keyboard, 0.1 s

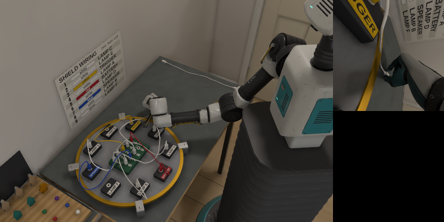R -53 1128 1087, 36 83 43, -77 0 64, 0, tips 15 37 124, 16 59 125, 6 44 69, -10 40 61, -21 40 55. Base. Camera 1142, 0 72 69, 100 0 0

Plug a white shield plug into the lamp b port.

> a1 index 1 1 0 middle 0 0 -1 little 0 0 -2
